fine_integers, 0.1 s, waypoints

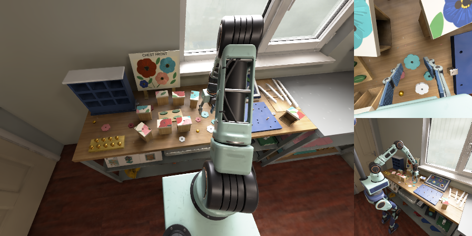R 524 -152 41, 0 0 -100, 0 -100 0, 70. Base. Head -8 54. Camera -8 125 740, 58 -8 -81, -14 -99 0
52408,-15166,4110,31405,57,1,6968,0,0,0,-1357,9432

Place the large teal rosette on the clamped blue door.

52426,-14814,3106,31415,-6,-2,6966,10,-20,-4,-1306,9420
